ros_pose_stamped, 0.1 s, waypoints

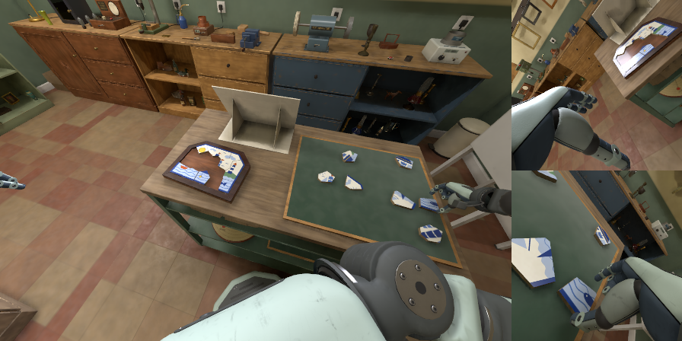R 144 -688 47, 1 1 -100, 79 -61 1, 39, tips 13 4 104, 13 75 105, 5 37 62, -8 34 55. L 423 376 275, 1 0 -100, -87 50 -1, 81, tips 13 10 103, 18 -89 104, 3 -90 105, -11 -90 102. Base. Head -21 53. Camera 120 -28 564, 56 -22 -80, -37 -93 0
right_pose: {position: {x: 0.1437, y: -0.6885, z: 0.0474}, orientation: {x: 0.898, y: 0.441, z: 0.007, w: 0.000}}
right_gripper: {position: 0.0394}
right_thumb: {thumb_x: 0.0129, thumb_y: 0.0037, thumb_z: 0.1043}
right_index: {index_x: 0.0130, index_y: 0.0748, index_z: 0.1054}
right_middle: {middle_x: 0.0053, middle_y: 0.0367, middle_z: 0.0620}
right_ring: {ring_x: -0.0084, ring_y: 0.0340, ring_z: 0.0554}
left_pose: {position: {x: 0.4226, y: 0.3761, z: 0.2751}, orientation: {x: -0.501, y: 0.866, z: -0.003, w: 0.004}}
left_gripper: {position: 0.0806}
left_thumb: {thumb_x: 0.0126, thumb_y: 0.0103, thumb_z: 0.1033}
left_index: {index_x: 0.0177, index_y: -0.0890, index_z: 0.1043}
left_middle: {middle_x: 0.0034, middle_y: -0.0895, middle_z: 0.1053}
left_ring: {ring_x: -0.0106, ring_y: -0.0901, ring_z: 0.1021}
base: {forward: 0.0000, left: 0.0000, turn_left: 0.000}
head: {pan: -0.375, tilt: 0.919}

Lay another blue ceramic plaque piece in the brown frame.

right_pose: {position: {x: 0.1436, y: -0.6896, z: 0.0442}, orientation: {x: 0.898, y: 0.440, z: 0.006, w: 0.001}}
right_gripper: {position: 0.0396}
right_thumb: {thumb_x: 0.0130, thumb_y: 0.0039, thumb_z: 0.1044}
right_index: {index_x: 0.0129, index_y: 0.0754, index_z: 0.1054}
right_middle: {middle_x: 0.0054, middle_y: 0.0369, middle_z: 0.0613}
right_ring: {ring_x: -0.0082, ring_y: 0.0342, ring_z: 0.0552}
left_pose: {position: {x: 0.4232, y: 0.3764, z: 0.2747}, orientation: {x: -0.502, y: 0.865, z: -0.001, w: 0.003}}
head: {pan: -0.390, tilt: 0.920}
